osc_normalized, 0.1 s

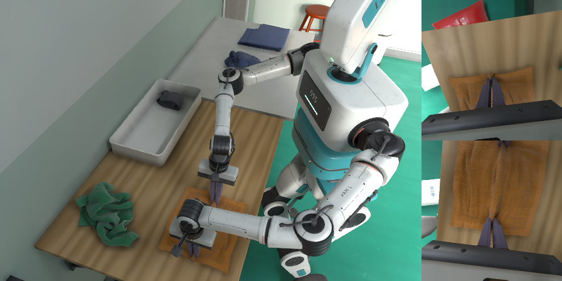R 457 69 796, 5 9 -99, 88 -48 0, 6. L 559 256 796, -4 -8 -100, 88 -48 1, 5. Base. Camera 623 746 1788, -15 -70 -70, -98 18 3

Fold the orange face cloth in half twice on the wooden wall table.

[-0.006, 0.001, 0.085, 0.000, 0.000, 0.000, 0.89, -0.008, 0.000, 0.084, 0.000, 0.000, 0.000, 0.93, 0.000, 0.000, 0.000]
